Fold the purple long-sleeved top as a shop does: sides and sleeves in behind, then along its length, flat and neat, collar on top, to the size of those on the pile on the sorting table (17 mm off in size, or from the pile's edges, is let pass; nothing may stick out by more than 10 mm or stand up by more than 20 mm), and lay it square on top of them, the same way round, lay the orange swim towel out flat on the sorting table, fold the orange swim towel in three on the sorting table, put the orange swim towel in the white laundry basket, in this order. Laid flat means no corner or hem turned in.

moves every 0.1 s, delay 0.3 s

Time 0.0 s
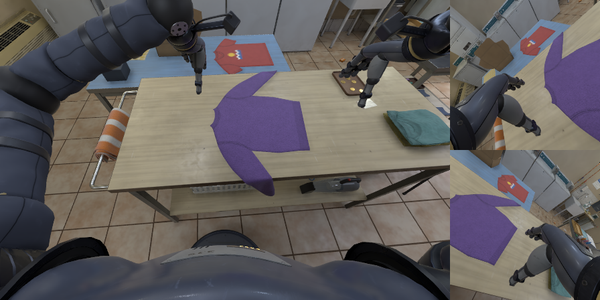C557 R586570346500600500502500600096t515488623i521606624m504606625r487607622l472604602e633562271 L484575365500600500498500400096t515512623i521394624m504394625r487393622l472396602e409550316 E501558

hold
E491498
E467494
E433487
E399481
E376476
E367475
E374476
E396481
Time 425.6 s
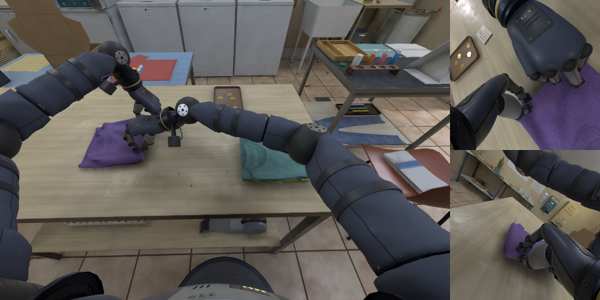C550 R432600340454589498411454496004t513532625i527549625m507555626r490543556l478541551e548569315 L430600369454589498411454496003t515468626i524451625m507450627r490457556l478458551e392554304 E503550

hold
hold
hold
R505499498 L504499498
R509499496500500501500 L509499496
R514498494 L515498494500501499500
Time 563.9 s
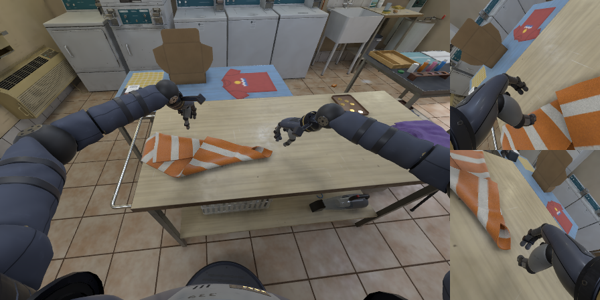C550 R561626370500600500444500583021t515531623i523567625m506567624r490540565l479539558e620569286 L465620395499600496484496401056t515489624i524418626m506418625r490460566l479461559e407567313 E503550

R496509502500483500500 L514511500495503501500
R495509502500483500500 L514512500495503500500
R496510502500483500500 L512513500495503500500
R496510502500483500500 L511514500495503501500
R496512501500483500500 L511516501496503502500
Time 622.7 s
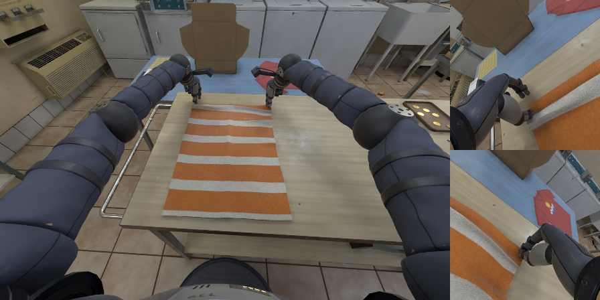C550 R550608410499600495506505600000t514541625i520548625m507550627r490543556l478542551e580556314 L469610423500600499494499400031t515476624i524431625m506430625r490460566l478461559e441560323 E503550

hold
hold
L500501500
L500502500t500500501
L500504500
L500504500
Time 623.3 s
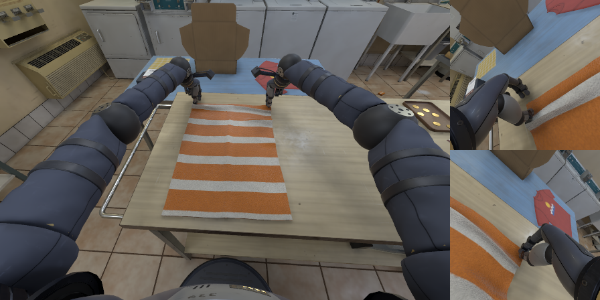C550 R550608410499600495506505600000t514541625i520548625m507550627r490543556l478542551e580556314 L469613423500600499494499400031t515477624i524431625m506430625r490460566l478461559e442561323 E503550

L500505500
L500506500
Lt501500500
hold
L499505501
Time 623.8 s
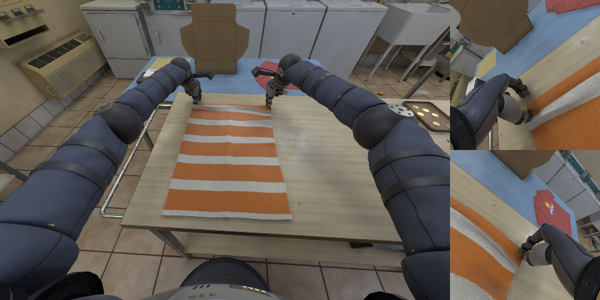C550 R550608411499600495506505600000t514541625i520548625m507550627r490543556l478542551e580556314 L469613424500600499494499400031t514476625i524431625m506430625r490460566l478461559e442561324 E503550

L499505501500499500500
hold
Lt502500500
hold
L500505500t501495500i500504500m500504500
hold
L500505499m500504500
L499505499t501495500i500504500m500504500
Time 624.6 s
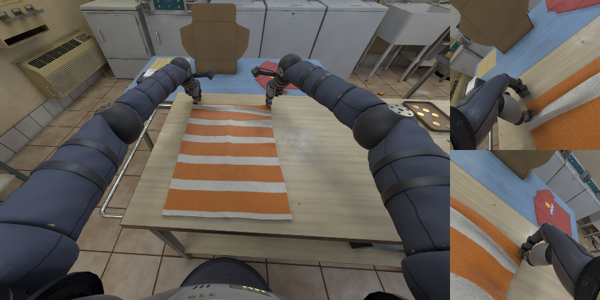C550 R550608411499600495506505600000t514541625i520548625m507550627r490543556l478542551e580556314 L469613423500600499494499400031t515476624i524431625m506430625r490460566l478461559e443561324 E503550

L499505499t501495500m500504500
L499505499t501495500i500504500m500504500
L499505499t501494499i500504500m500505500
Lt501494499i500504500m500505500
L499505499t501494500i500504500m500505500
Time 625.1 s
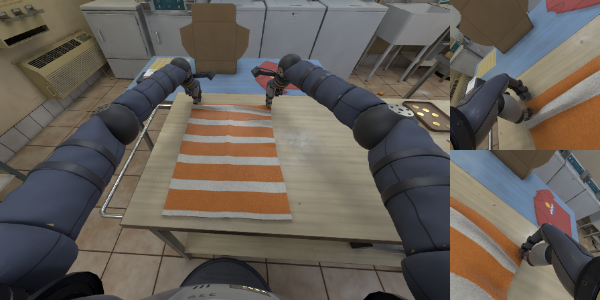C550 R550608411499600495506505600000t514541625i520548625m507550627r490543556l478542551e580556315 L469613423500600499494499400021t514473625i524437625m506436625r490460566l478461559e441562324 E503550

L499505499501500500500i500504500m500505500
L499505499502500500500t501495500i500504500m500505500
L499505499502500500500t501493500i500505500m500506500
L499506498502500500500i500505500m500506499
L499506498503500500500t501498499i499505500m500507499
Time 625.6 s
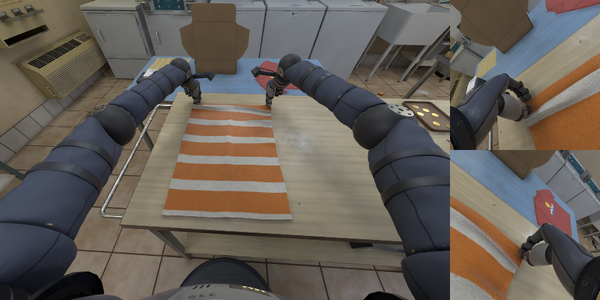C550 R550608411499600495506505600000t514541625i520548625m507550627r490543556l478542551e580556314 L469613422500600500494500400010t514468625i524442625m507442626r490460566l478461559e438562323 E503550

L498506498i499505500m499508499
L498506499502500500500i499506499
Lt501495499i499502499m499502498
L498506499501499500500t502490498i499503498m500503497r500500498l501500499
Lt502487497i499503499m500504497r500500497l501500497
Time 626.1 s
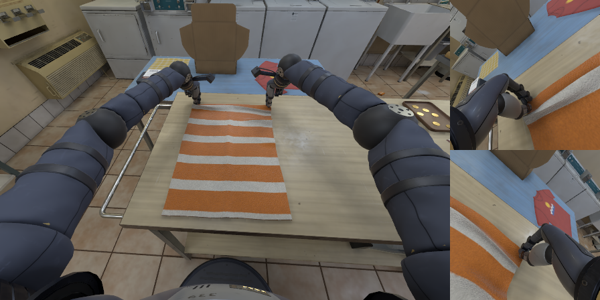C550 R550608411499600495506505600000t514541625i520548625m507550627r490543556l478542551e580556315 L469613421500600504494504400001t514464624i524448626m507449626r490460566l478461559e433564322 E503550

Li500501499
L499505500t502491497m499504498r500500497l501500497
Lr500500497
Ll500500498
Lt501492498r500500497l500500498
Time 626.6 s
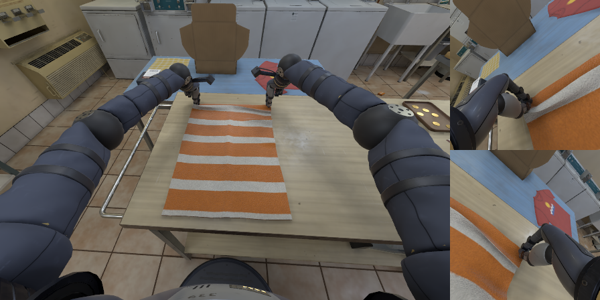C550 R550608411499600495506505600000t514541625i520548625m507550627r490543556l478542551e580556315 L469613421500600506494506400000t514459624i523453625m506452624r490460563l479461557e431565322 E503550

Ll500500498
Lr500499497l500499498
Ll500499498
hold
Lr499499499l500499499
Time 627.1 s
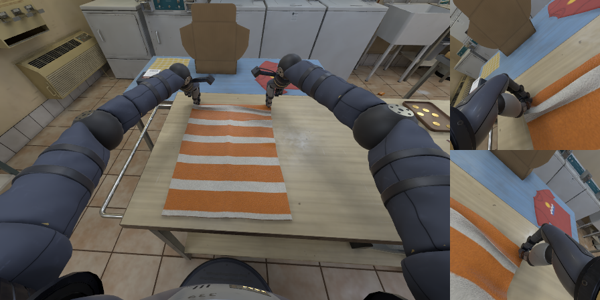C550 R550608411499600495506505600000t514541625i520548625m507550627r490543556l478542551e580556314 L469613421500600507495507400000t515458624i523452624m506452624r490460559l479460553e431565322 E503550

Lr499499499
Ll500499499
Lr500499499
hold
L500500501t502486494i498506497m500507496r500499500l500500501
L500497501t503477489i497510495m499511494
L500494501t503476488i496512495m499511494
L500491500l501500500
L500489499l501500499
L499489499i500516493r500500499
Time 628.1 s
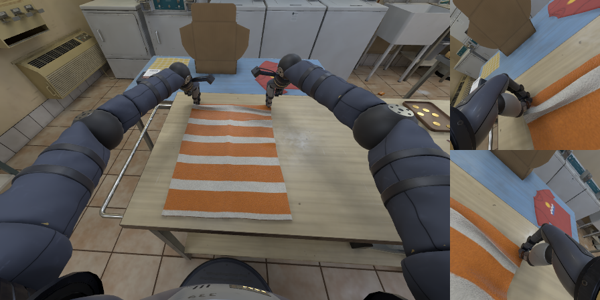C550 R550608410499600495506505600000t514541625i520548625m507550627r490543556l478542551e580556314 L469613421500600506495506400000t516456623i524451625m507453624r490457557l478458552e431564322 E503550

L499491500i502516493
R500500500 Li499515493m500508494
Li495511494
Li498514493r500499500
Lt501486493i500511495m499505497r500499498l500499499
